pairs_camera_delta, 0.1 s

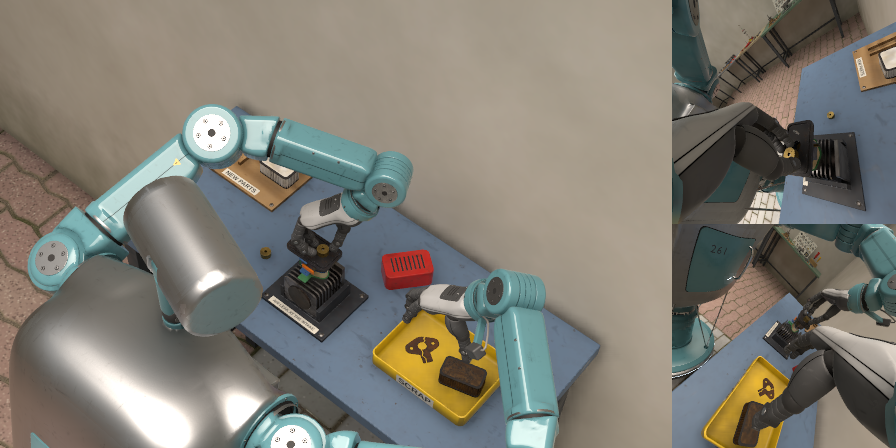R 162 176 1780, -2 62 78, -76 -52 40, 96, tips 15 -11 123, 21 104 124, 4 104 125. L -23 36 1906, -1 63 78, 100 5 -3, 18, tips 16 -29 125, 22 -61 125, 4 -64 125. Base. Camera 1680, 1 -63 -78

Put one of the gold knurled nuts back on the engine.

R: position x=+0 y=+0 z=+0 thumb thumb_x=+0 thumb_y=+0 thumb_z=+0 index index_x=+0 index_y=+0 index_z=+0 middle middle_x=+0 middle_y=+0 middle_z=+0 | L: position x=+0 y=-1 z=-1 rotation rx=+0.0 ry=-1.8 rz=-2.3 grip=+10 thumb thumb_x=+0 thumb_y=+4 thumb_z=+0 index index_x=-1 index_y=-7 index_z=+0 middle middle_x=+0 middle_y=-4 middle_z=+0 | base forward=+0 left=+0 turn_left=+0.0
